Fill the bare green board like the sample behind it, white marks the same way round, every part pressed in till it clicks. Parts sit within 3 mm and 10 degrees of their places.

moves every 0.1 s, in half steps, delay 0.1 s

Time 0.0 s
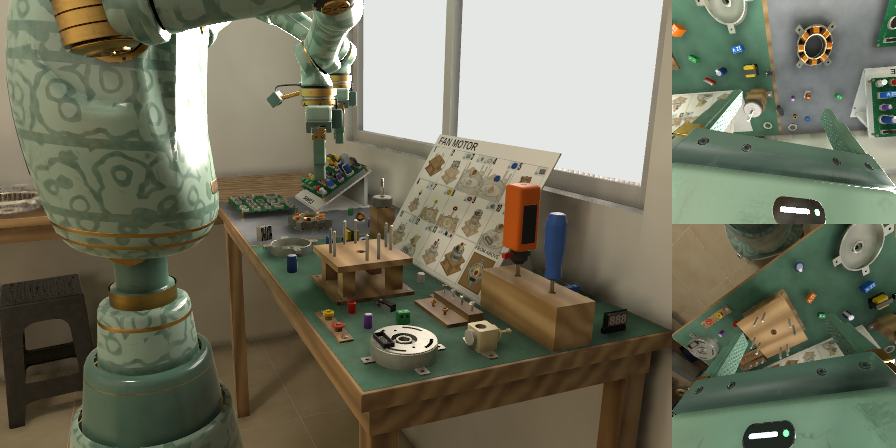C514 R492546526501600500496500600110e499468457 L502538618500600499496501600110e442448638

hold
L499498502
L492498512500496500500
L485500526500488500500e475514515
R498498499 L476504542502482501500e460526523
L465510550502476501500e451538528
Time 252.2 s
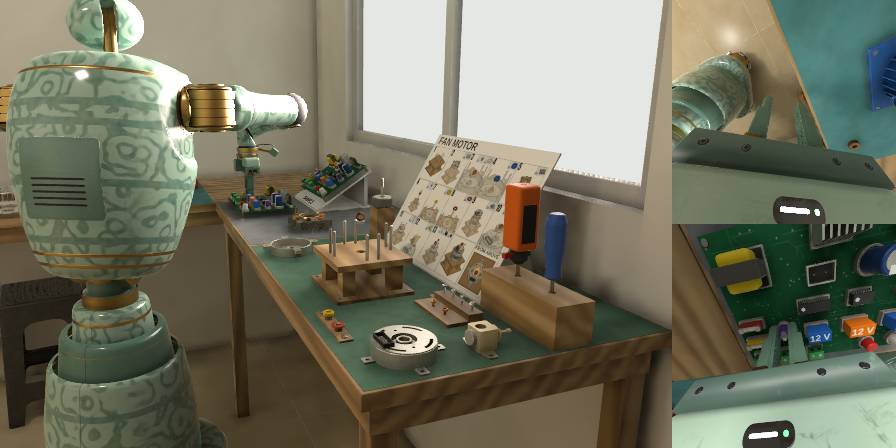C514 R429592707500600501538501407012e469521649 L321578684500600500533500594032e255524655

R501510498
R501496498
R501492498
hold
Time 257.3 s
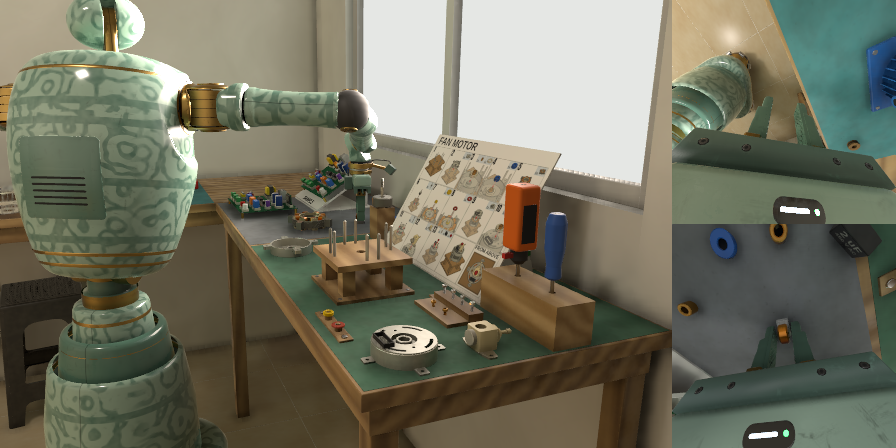C514 R517597644500600500506500400011e508518576 L321578684500600500533500594032e255524655

hold
R497496501500498500500
R486480511500488500500
R468462525500476500500
R447460542500460500500
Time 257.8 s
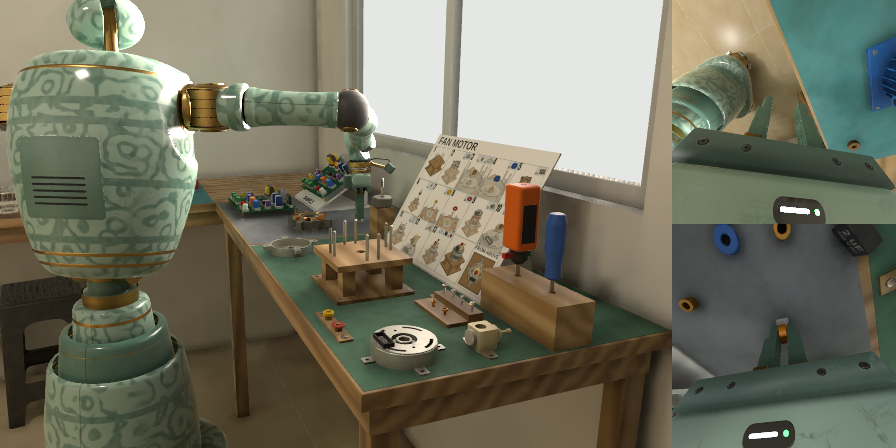C514 R515594646500600500513500401011e508517578 L321578684500600500533500594032e255524655

R431466554500448500500
R423472561500442500500
R420474562500440500500e496484571
R420476562499438502500
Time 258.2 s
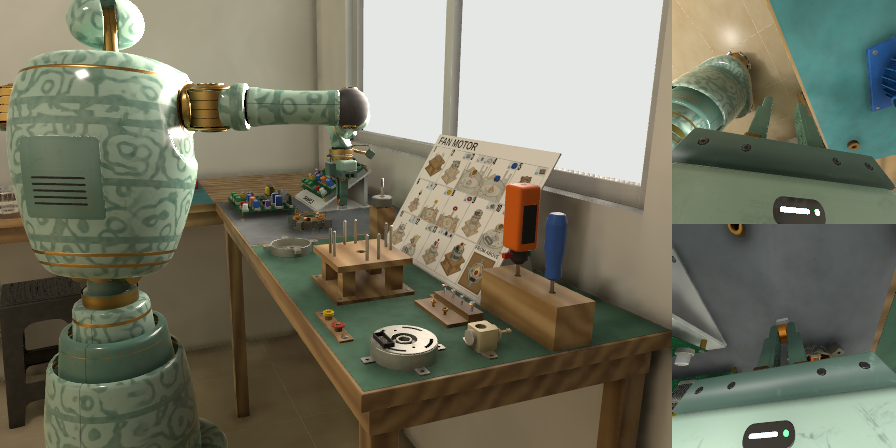C514 R500587658501600500550500413011e507515590 L321578684500600500533500594032e255524655

R423476561500440500500
R421478560502440501500
R421476560501440503500
R422476563499440502500
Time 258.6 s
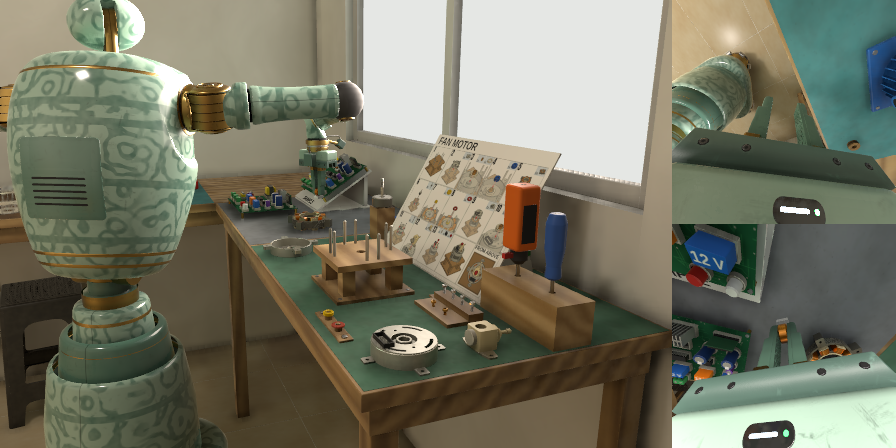C514 R484582670501600500580499441011e505513602 L321578684500600500533500594032e255524655

R422478563500440500500
R421478560502440501500
R421478560502440501500e454478574
R422482563502440501500
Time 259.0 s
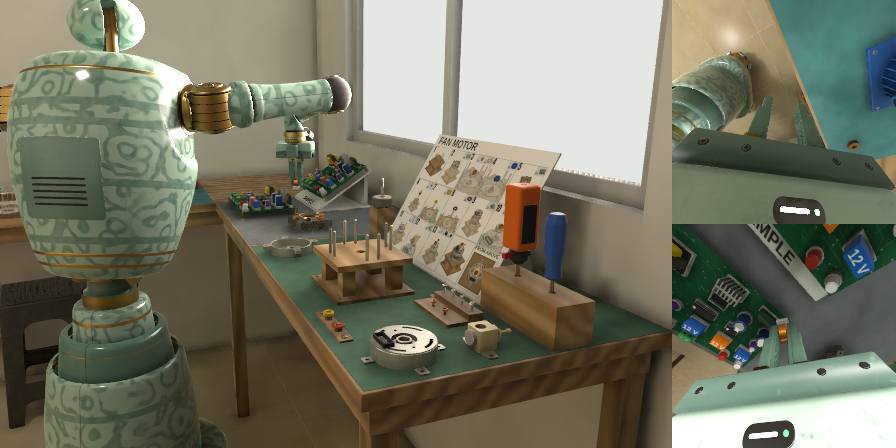C514 R465577686500600500599500489011e494508624 L321578684500600500533500594032e255524655

R423492561502442501500
R435516549502452501500
R453536535500464500500
R475540521500478500500
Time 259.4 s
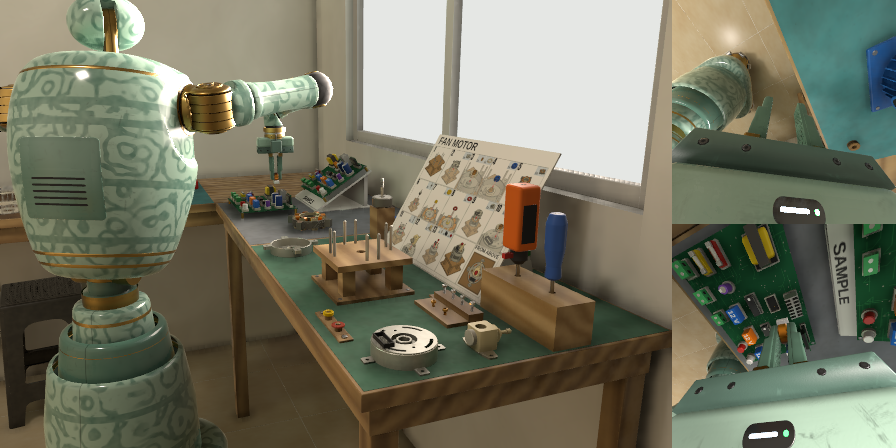C514 R450578698500600500596500528011e483508638 L321578684500600500533500594032e255524655

R489536508502490501500
R497520501
R501506498
hold
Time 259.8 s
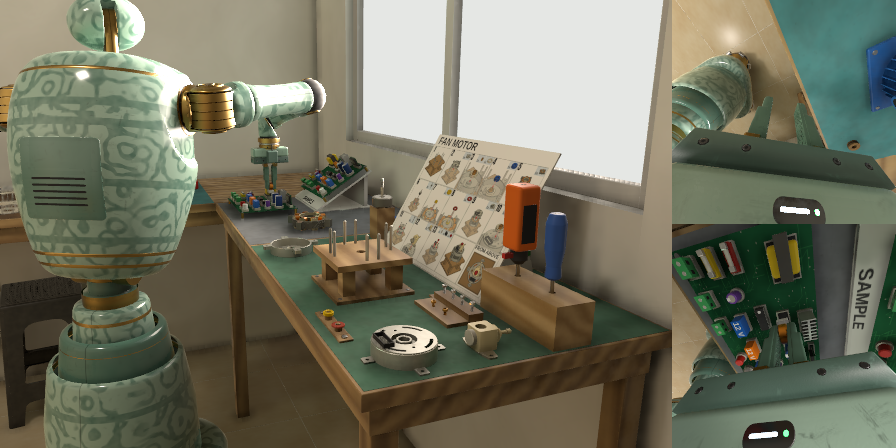C514 R447584700500600500594500535011e482511639 L321578684500600500533500594032e255524655

hold
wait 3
R500516500
R499534502
R500534500
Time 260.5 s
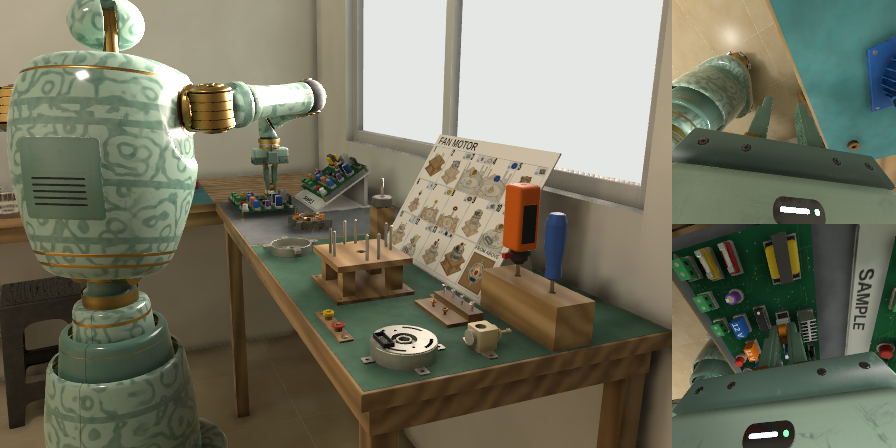C514 R447587700500600500594500535011e481514640 L321578684500600500533500594032e255524655

R500522496
R501516494
R501518498
hold
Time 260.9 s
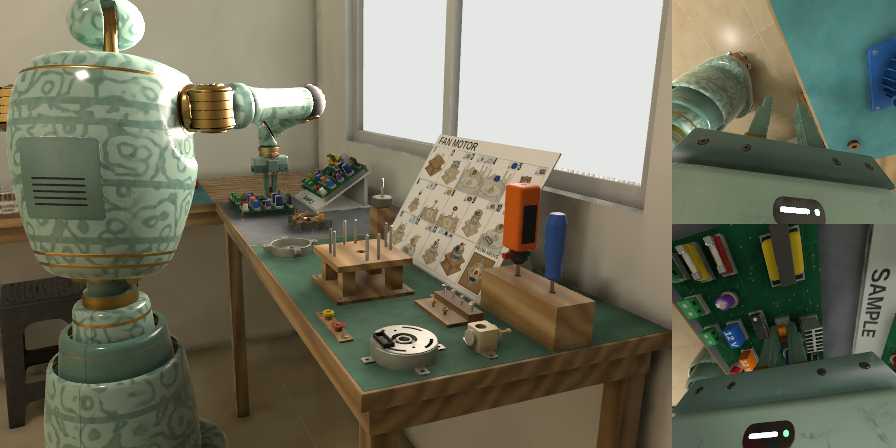C514 R447591700500600501594500535011e481515640 L321578684500600500533500594032e255524655

hold
hold
R501520498
R500526496
R500528496
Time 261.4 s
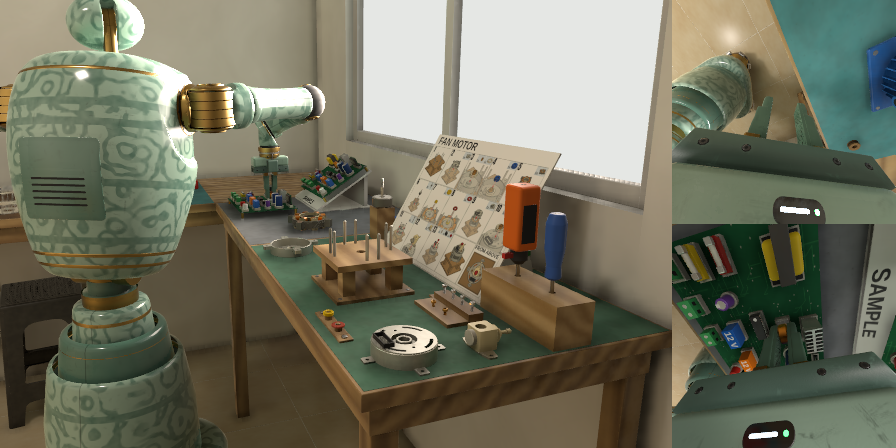C514 R447591700500600501594499535011e481515640 L321578684500600500533500594032e255524655

R500524496497500501500
R499510497
R501496498
R501494498
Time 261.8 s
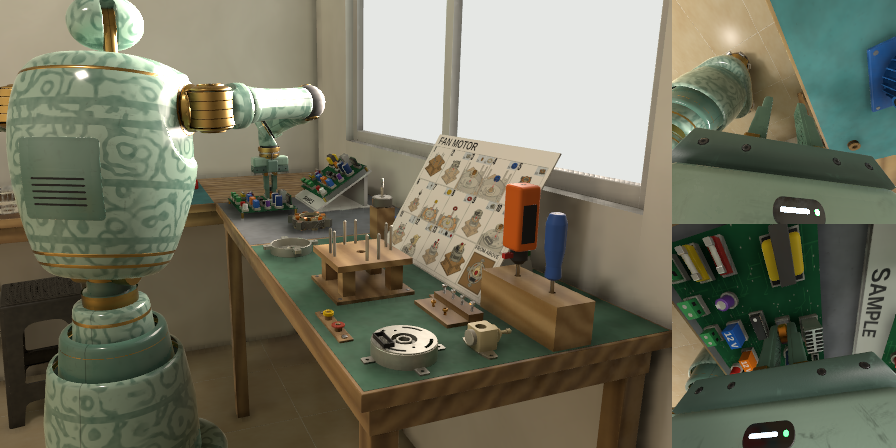C514 R447591700500600500594500535011e481515640 L321578684500600500533500594032e255524655

hold
hold
hold
R500494500
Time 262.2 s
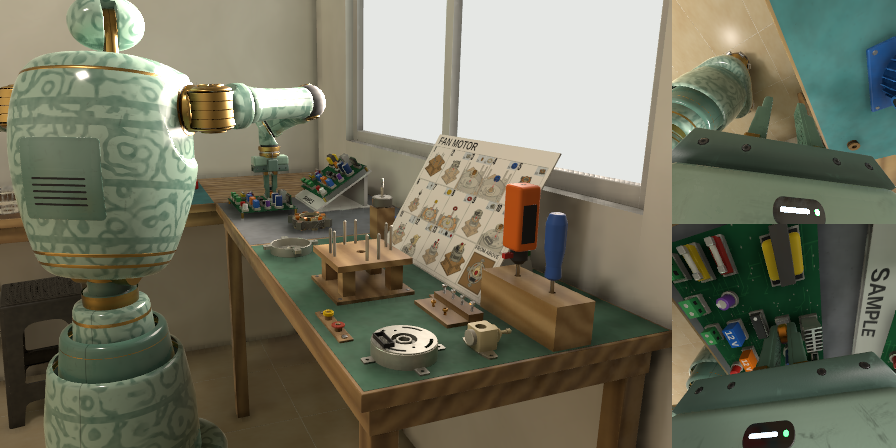C514 R447591700500600500594500535011e482515640 L321578684500600500533500594032e255524655

R500490500
R500486500
R500484500
hold
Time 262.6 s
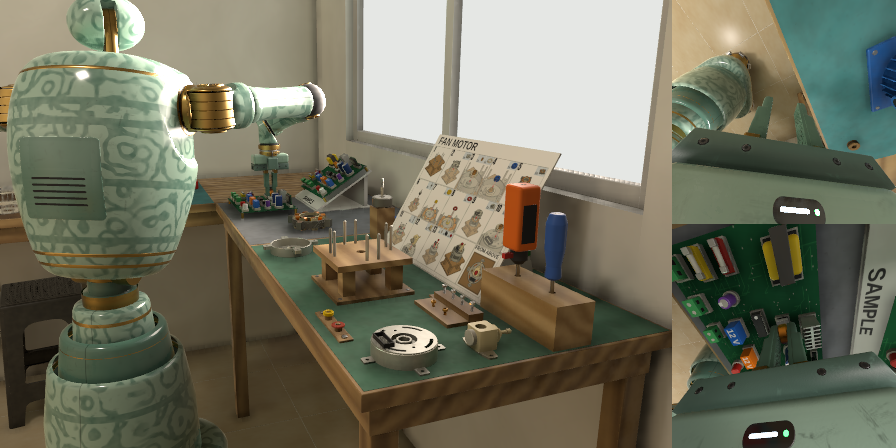C514 R447589700500600500594500535011e482514639 L321578684500600500533500594032e255524655

hold
hold
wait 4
R500504500
R499510502
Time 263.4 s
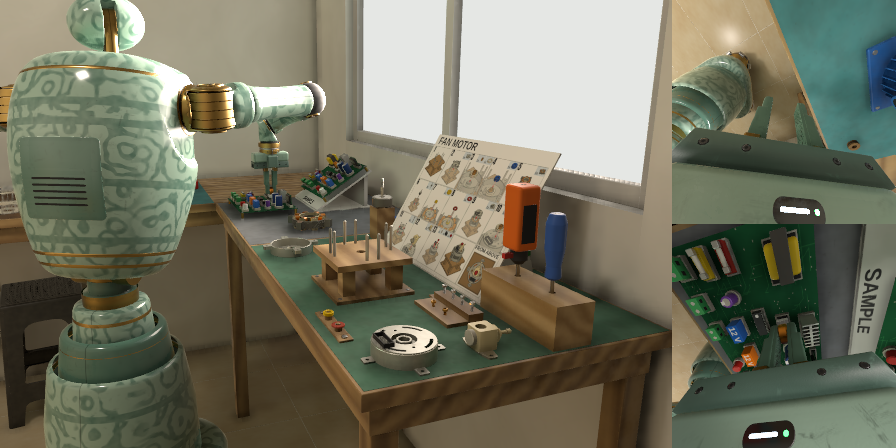C514 R447588700500600500594500535011e482514639 L321578684500600500533500594032e255524655

R499516497
R501518494
R500516496
R501514498
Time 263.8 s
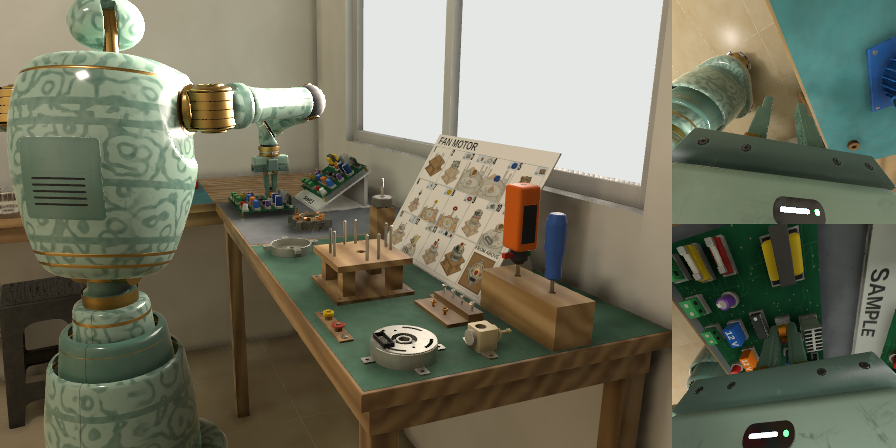C514 R447591700500600500594500535011e482515640 L321578684500600500533500594032e255524655

R501514498
hold
hold
R499522497
R500530496
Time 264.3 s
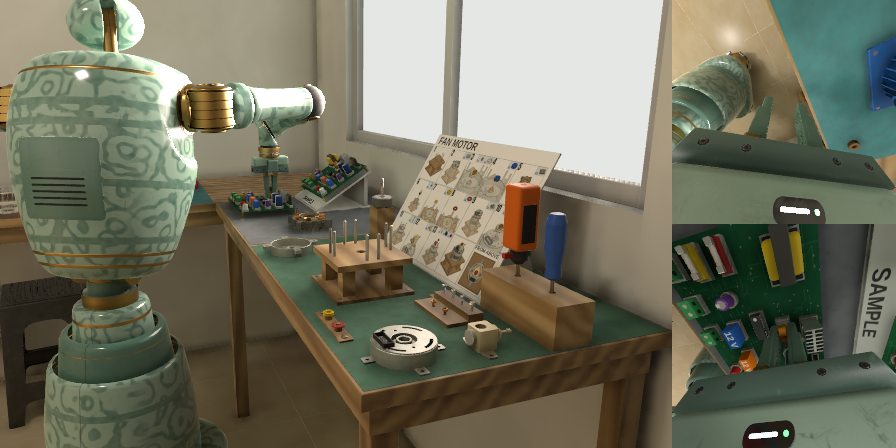C514 R447591700500600500594500535011e481515640 L321578684500600500533500594032e255524655

hold
R500528496
R499510497
R499496497
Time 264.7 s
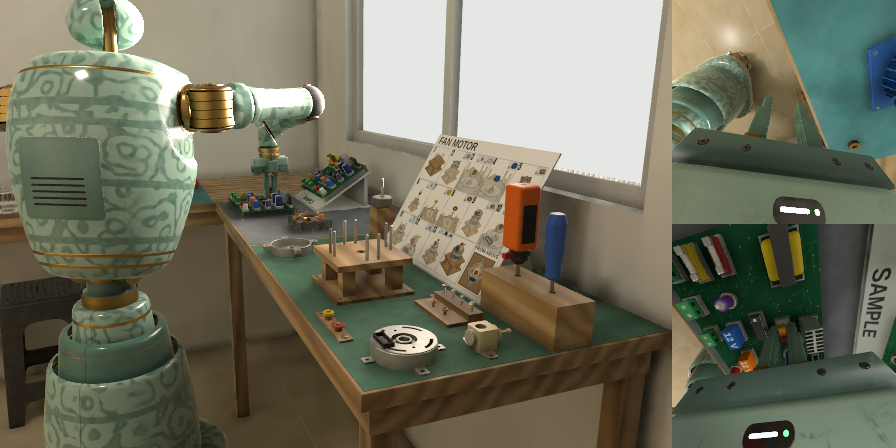C514 R447592700500600500594499535011e481516640 L321578684500600500533500594032e255524655

R499492497
hold
hold
hold
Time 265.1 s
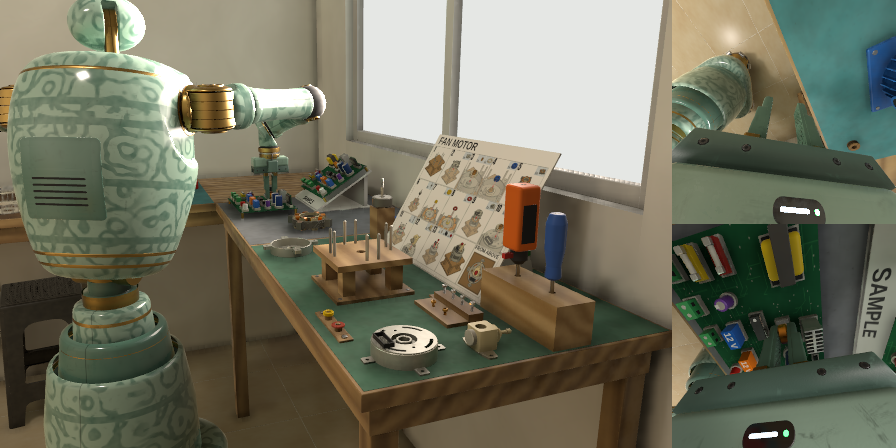C514 R447592700500600500594500535011e482515640 L321578684500600500533500594032e255524655

R499490497500500500513
hold
R499492497
hold
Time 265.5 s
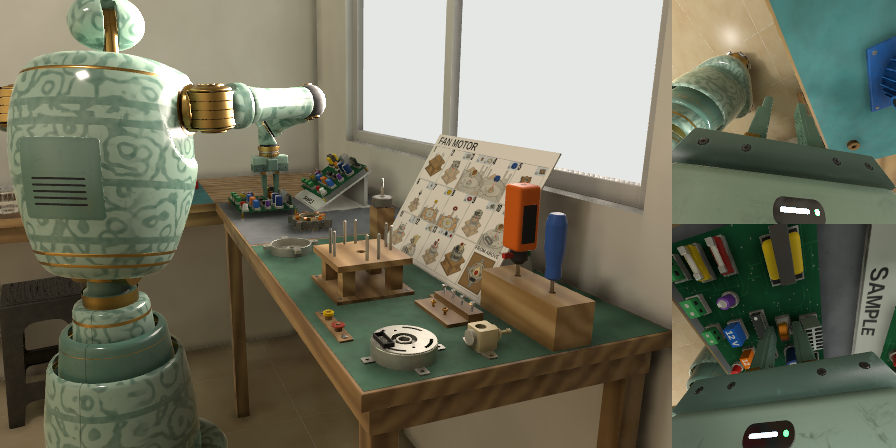C514 R447590700500600500594499535024e482515639 L321578684500600500533500594032e255524655

R500498500
R499474497
R495446491
R487430476
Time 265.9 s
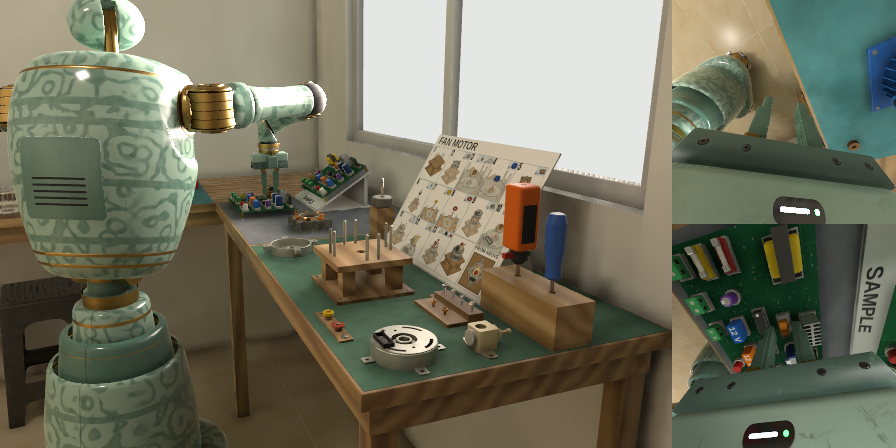C514 R447585699500600500594500535024e482512639 L321578684500600500533500594032e255524655

R478424463
R467432447
R462446436
R465464442
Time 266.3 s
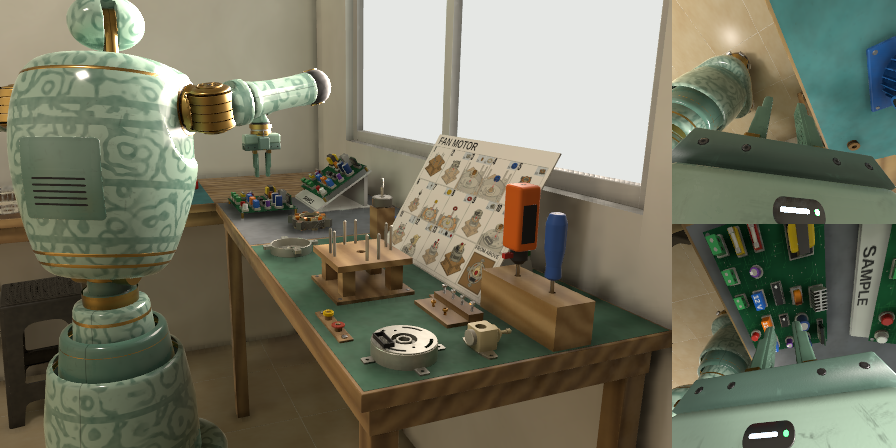C514 R440570688500600501594499535024e486504634 L321578684500600500533500594032e255524655

R476480458
R486492478
R495498491
hold
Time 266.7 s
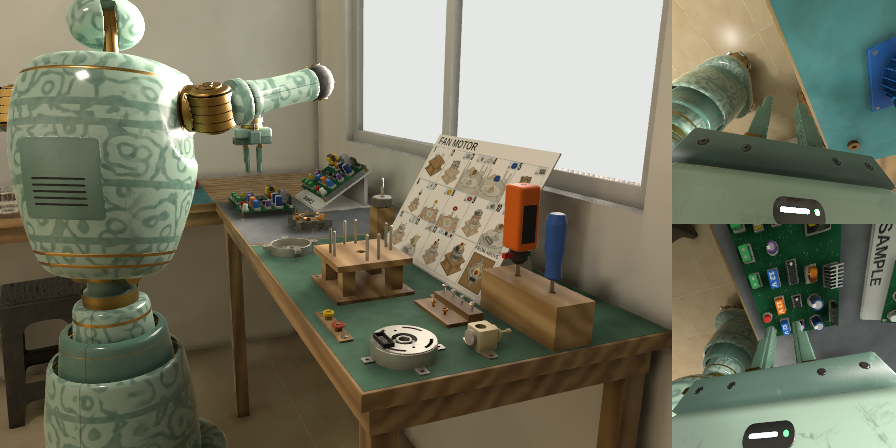C514 R437568683500600501594499535024e487502632 L321578684500600500533500594032e255524655

hold
hold
hold
hold
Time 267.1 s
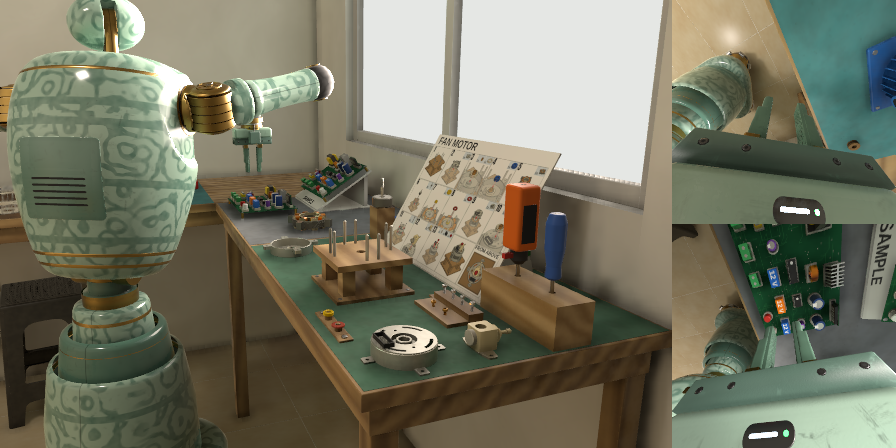C514 R437568683500600500594500535024e487502632 L321578684500600500533500594032e255524655

hold
hold
hold
hold
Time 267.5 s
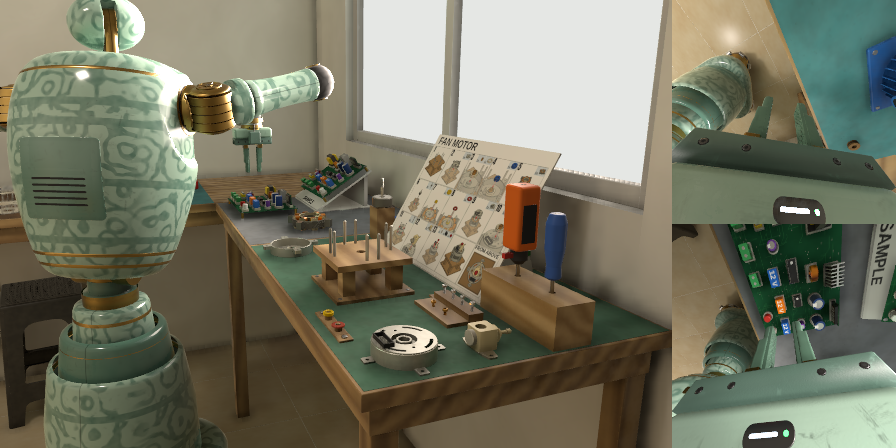C514 R437568683500600500594500535024e487502632 L321578684500600500533500594032e255524655

done
